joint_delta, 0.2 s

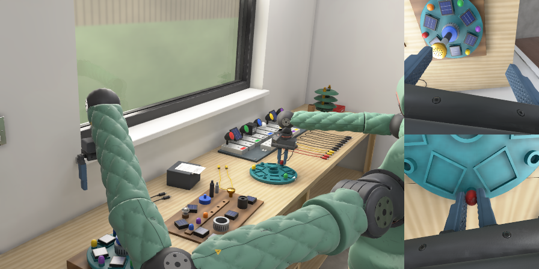R joints 87 49 -90 91 88 -87 102, 853 -319 42, 0 0 -100, 87 50 0, 16. L joints -15 88 41 104 94 -116 14, 545 715 309, 0 0 -100, 0 100 0, 110. Torso joints 555. Base. Camera -465 1154 804, 76 -57 -31, -59 -81 4

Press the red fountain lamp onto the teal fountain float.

R499500501502499499501484 L501499501500500498500500 B500500500
